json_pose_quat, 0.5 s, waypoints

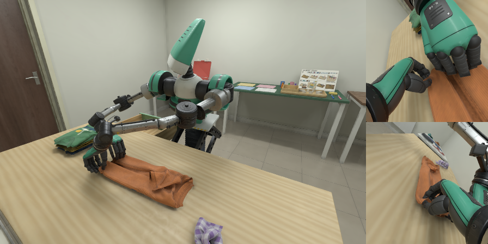R 506 -140 807, 2 24 -97, 8 97 24, 0, tips 17 44 121, 21 58 125, 4 57 124, -13 55 122, -28 57 110. L 615 -132 806, -2 8 -100, -16 98 8, 1, tips 17 -43 122, 22 -59 126, 5 -58 125, -13 -52 122, -28 -54 109. Base. Camera 948 515 1286, -78 -50 -38, -53 84 -1
{"right": {"position": [0.506, -0.140, 0.807], "rotation": [0.005, 0.042, 0.992, 0.120], "gripper": 0.000, "thumb": [0.017, 0.044, 0.121], "index": [0.021, 0.058, 0.125], "middle": [0.004, 0.057, 0.124], "ring": [-0.013, 0.055, 0.122], "little": [-0.028, 0.057, 0.110]}, "left": {"position": [0.615, -0.132, 0.806], "rotation": [0.004, 0.078, -0.996, -0.040], "gripper": 0.001, "thumb": [0.017, -0.043, 0.122], "index": [0.022, -0.059, 0.126], "middle": [0.005, -0.058, 0.125], "ring": [-0.013, -0.052, 0.122], "little": [-0.028, -0.054, 0.109]}, "base": [0.000, 0.000, 0.000]}

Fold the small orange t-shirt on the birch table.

{"right": {"position": [0.505, -0.126, 0.851], "rotation": [0.004, 0.042, 0.995, 0.088], "thumb": [0.018, 0.055, 0.117], "index": [0.020, 0.047, 0.122], "middle": [0.004, 0.054, 0.124], "ring": [-0.013, 0.053, 0.122], "little": [-0.028, 0.056, 0.110]}, "left": {"position": [0.614, -0.117, 0.851], "rotation": [0.004, 0.085, -0.996, -0.035], "gripper": 0.000, "thumb": [0.017, -0.056, 0.117], "index": [0.021, -0.048, 0.121], "middle": [0.004, -0.053, 0.123]}}
